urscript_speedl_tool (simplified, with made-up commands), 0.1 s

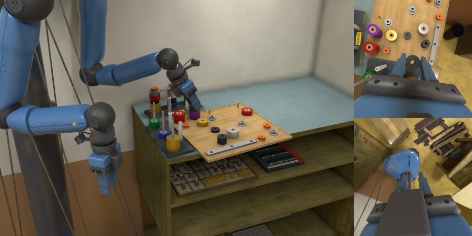R -203 684 915, 0 100 0, -35 0 -94, 30. L 60 637 1360, 43 87 22, 46 0 -89, 37. Base. Camera 808, -1 46 89, 100 1 0

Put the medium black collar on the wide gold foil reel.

right: speedl(in_tool([0.000, 0.000, 0.000, 0.00, 0.00, 0.00]), a=5)
right: rq_move(173)
left: speedl(in_tool([-0.193, 0.035, -0.097, 0.05, -0.03, -0.06]), a=5)
left: rq_move(176)
set_base([0.000, 0.000, 0.00])
